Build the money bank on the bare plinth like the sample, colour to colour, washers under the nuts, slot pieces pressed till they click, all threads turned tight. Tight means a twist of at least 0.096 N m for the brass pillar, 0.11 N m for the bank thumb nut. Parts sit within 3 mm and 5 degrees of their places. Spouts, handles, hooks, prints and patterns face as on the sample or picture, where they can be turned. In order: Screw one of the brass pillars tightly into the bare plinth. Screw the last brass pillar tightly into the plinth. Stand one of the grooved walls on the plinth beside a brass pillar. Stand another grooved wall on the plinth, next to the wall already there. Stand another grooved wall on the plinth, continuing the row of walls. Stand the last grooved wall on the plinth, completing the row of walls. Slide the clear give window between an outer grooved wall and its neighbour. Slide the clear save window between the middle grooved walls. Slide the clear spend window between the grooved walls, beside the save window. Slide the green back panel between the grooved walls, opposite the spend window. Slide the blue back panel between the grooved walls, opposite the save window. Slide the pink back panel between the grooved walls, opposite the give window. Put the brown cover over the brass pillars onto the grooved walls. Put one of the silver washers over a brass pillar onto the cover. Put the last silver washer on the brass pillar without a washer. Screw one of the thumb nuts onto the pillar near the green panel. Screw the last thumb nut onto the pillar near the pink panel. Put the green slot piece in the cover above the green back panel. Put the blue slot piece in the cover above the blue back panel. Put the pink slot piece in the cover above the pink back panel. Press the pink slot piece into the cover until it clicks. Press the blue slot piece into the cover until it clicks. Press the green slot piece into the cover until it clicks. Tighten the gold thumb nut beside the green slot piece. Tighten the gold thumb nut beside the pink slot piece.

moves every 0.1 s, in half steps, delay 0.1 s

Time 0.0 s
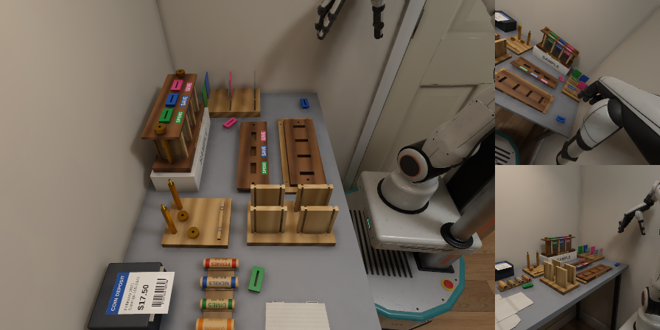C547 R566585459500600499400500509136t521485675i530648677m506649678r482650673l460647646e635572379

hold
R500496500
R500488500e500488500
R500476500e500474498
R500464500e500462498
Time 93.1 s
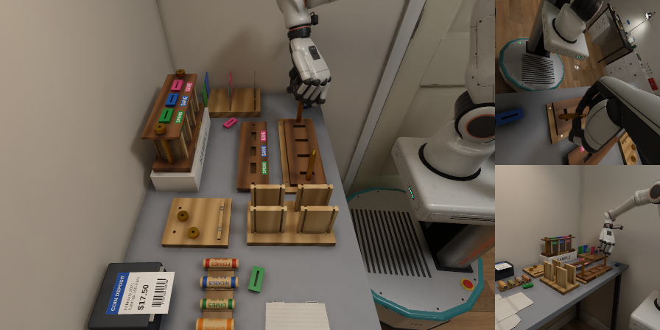C547 R532631436473596499565517426001t524550654i526581657m509564589r485561579l469559572e614534414

hold
Rt500505498i501494497
R502498500502502502500t500499500i500501500
hold
R502498500t500498500i500502500
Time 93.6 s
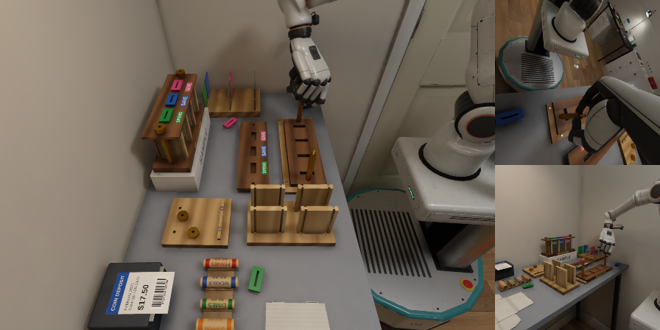C547 R532631436472596500564518426003t524548655i526582657m509564589r485561579l469559572e614533414

Rt500498500i500502500
Rt500497500i499503500
R502498500500492500500t500495500i499507500m500498506r500499502l500499502
R502498500500478500500t500497500m500497510r500497509l501497507
R502500500500458500500i500503500m499498511r501498506l500498505
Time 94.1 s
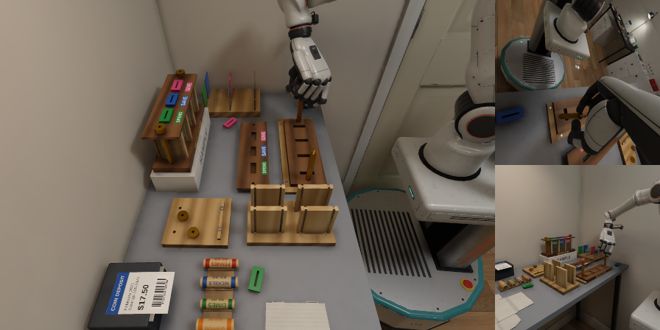C547 R532631436472596498570518431010t524543655i525589657m510561595r485559583l469558575e613534414

R502500500500440500500m499500509r501496506l501498508
R502500500500422498500r500497505
R502500502502408498500l501499506
R502500502502400500500m500501502r500500503
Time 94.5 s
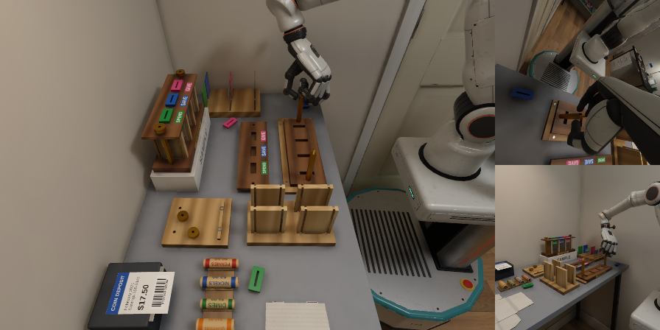C547 R533631436479596480598519489011t524543655i525590657m509561604r486555591l469555584e608536413

R502500500502400498500r500501502
R502498500502398498500r500501502
R502498502502398500500r500501502
R502498504502398500500
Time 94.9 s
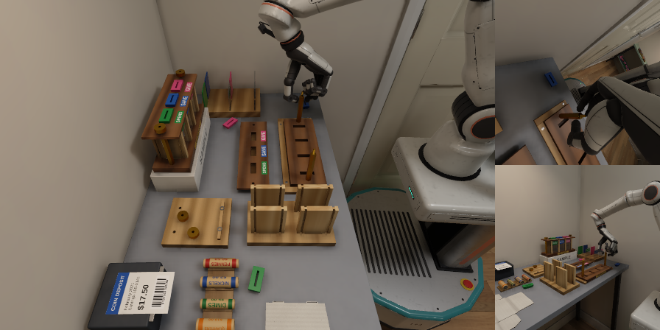C547 R534631436499596471577519561011t524543655i525590657m509562605r486557594l469555585e609535408

R502498502502398500500
R500498502504398500500
R500498502504398502500
R500498500502398502500
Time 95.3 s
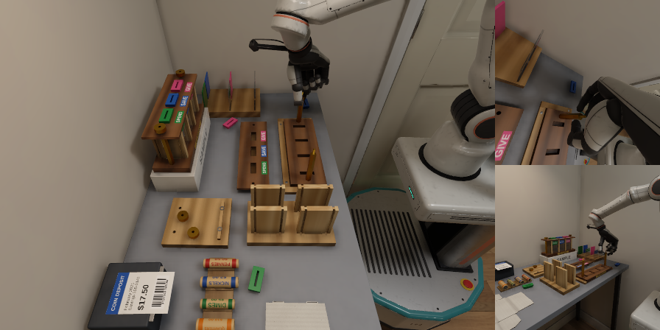C547 R535631437518596477521519596011t524543655i525590657m509562605r486557594l469555585e619530403

R500498500502398502500
R498498500502398502500
R500496500500398504500
R500496500500406504500
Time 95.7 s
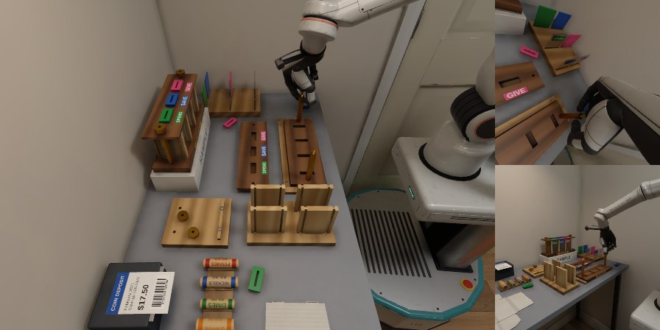C547 R535631438530595496447521582011t524543655i525590657m509562605r486557594l469555585e634527400

R500498498500414504500
R498498498500420504500
R500498500500434504500
R500498500500442504500
